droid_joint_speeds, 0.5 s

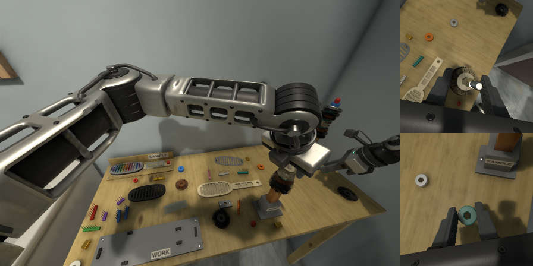R joints 92 52 -120 56 -43 50 -63, 588 -389 822, 35 37 -86, 73 -68 0, 28. L joints 98 2 -89 97 -104 69 50, 407 -156 975, 33 -38 -86, -75 -66 0, 43. Torso joints 356. Base. Camera 126 18 1246, 80 17 -58, 21 -98 0

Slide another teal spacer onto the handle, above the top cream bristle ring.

[0.56, 0.26, -0.08, 0.69, -0.21, 0.36, -0.01, 0.79, 0.03, 0.15, 0.02, 0.26, 0.00, 0.05, 0.11, 0.33, 0.003, 0.000, 0.000, 0.000]
